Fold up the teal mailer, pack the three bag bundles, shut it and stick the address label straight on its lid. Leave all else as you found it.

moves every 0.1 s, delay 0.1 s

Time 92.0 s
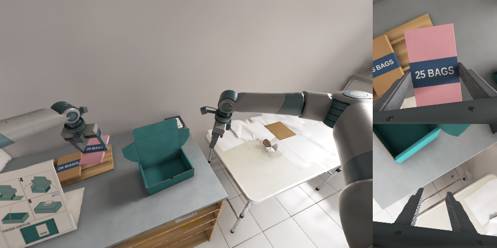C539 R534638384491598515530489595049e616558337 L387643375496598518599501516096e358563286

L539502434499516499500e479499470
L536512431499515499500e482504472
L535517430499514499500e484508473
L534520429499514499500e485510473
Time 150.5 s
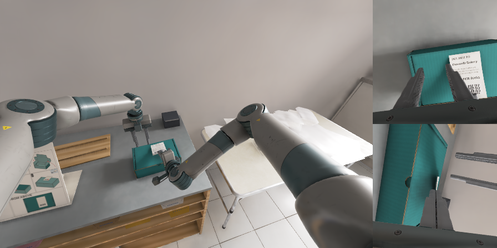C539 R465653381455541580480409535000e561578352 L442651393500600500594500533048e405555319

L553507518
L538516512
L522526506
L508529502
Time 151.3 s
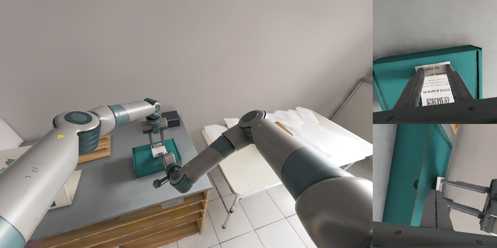C539 R465656380455540580480409535000e563584351 L459661400500600500594500533047e427567324

R500500498 L500487496
R502498493 L504488485
R505496484 L507494474500500500469
R508494473 L508506472
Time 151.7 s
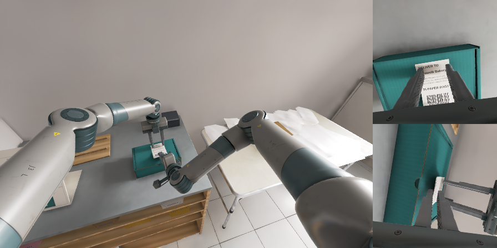C539 R466656379455541580480409536010e563584351 L459659398500600500594500533048e425564324

R513493469500500500510 L505513481
R527492479e521497499 L503513491
R542490495500500500518e540490498 L500507496
R553488510e561490493 L500495497
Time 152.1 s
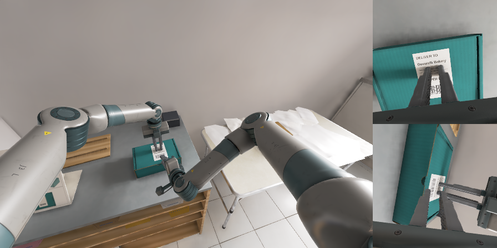C539 R471654372455541580480409536030e566586351 L461661393500600501594500533017e421563324

R557488519e570489489 L501487495
R555487527e568483487 L505488485e491487500
R552487533e560477487 L508494475500500500524e487487499
R549488538e558480484 L507507475e492496498
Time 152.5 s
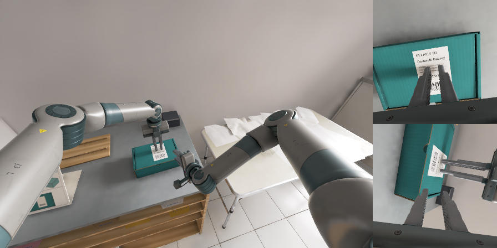C539 R488651378455541579480409536030e585582348 L462659390500600500594500533017e419561323

R547490542e556486480 L504514483
R546490545e550486480 L501514492
R543491544e542485482 L500506497
R532493531e529488487 L500495497
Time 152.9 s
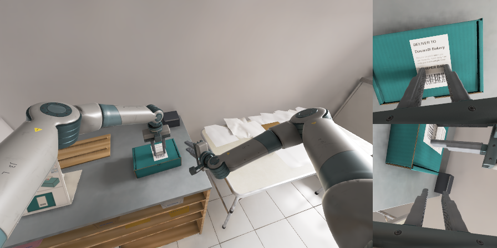C539 R503648391455541580480409536030e603576343 L463661386499600501594500533040e416559323

Re515494493 L501487495
R507497507 L505488484
R501497501 L508494474500500500506
L507506474
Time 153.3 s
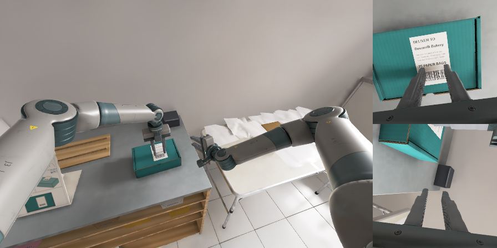C539 R509647397455541579480409536030e610573339 L464659384500600500594500533043e415557322

L505514482
L501514492
L500507497
L499496498
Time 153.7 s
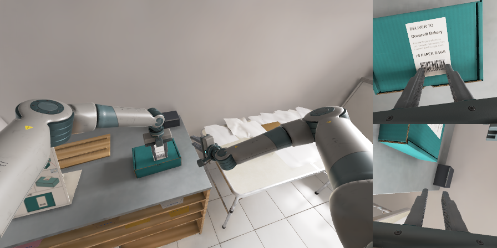C539 R509647398455541580480409536030e610573340 L466661379500600501594500533047e413557322

L499487498
L499485498
hold
L500492497
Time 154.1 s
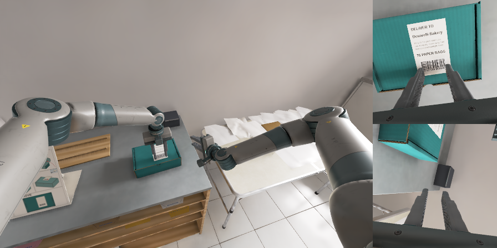C539 R509647397455541579480409536030e610573339 L466659379500600501594500533047e412555322

hold
hold
hold
L492481497e494488498
L483465493500500500504e482475493
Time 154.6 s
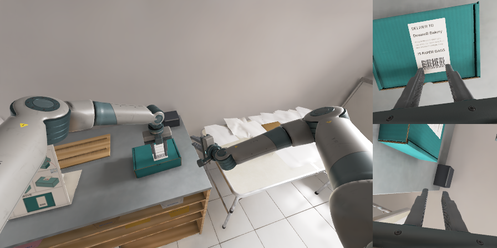C539 R509647398455541580480409536030e610573339 L466658379499600500594500533047e412555322

L465461488e468469488
L451469482500500499503
L439480479
L435485478500500499503
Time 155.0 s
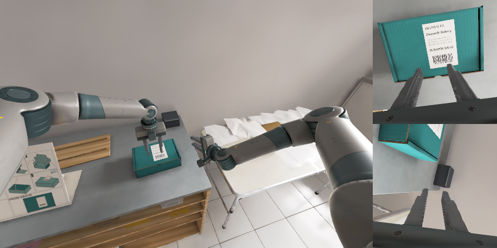C539 R509647397455541580480409536030e610573339 L457648376499600501594500533054e403546319

L433488477e448488472
L433488476500500500504
L433488476
L436488477499500501500
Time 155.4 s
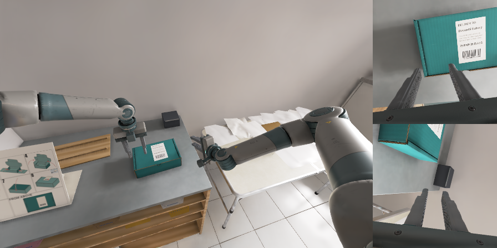C539 R509647398455541579480409536030e611573339 L438644370500600501594499533061e386542309

L453491483
L473495489
hold
hold
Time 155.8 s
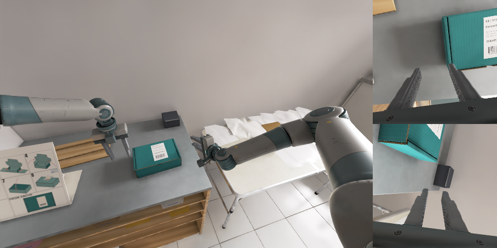C539 R509647398455541580480409536030e611573340 L422641364500600501594500533061e374540301

hold
hold
hold
L499499499
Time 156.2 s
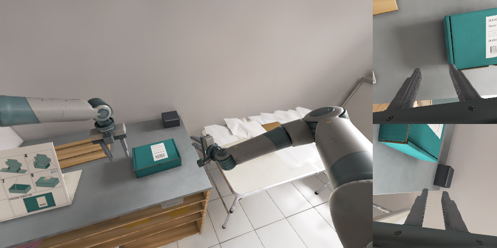C539 R509647398455541580480409536030e610573339 L421641364500600500594500533061e374540300

hold
hold
hold
hold
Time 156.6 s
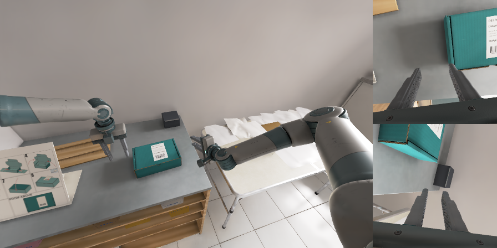C539 R509647398455541580480409536030e611573339 L420641364500600500594500533061e374540300

hold
hold
hold
hold
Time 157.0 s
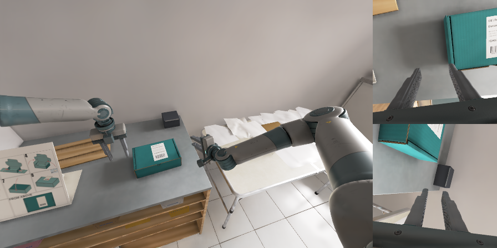C539 R509647398455541580480409536030e611573339 L420641364500600500594500533061e374540300

done
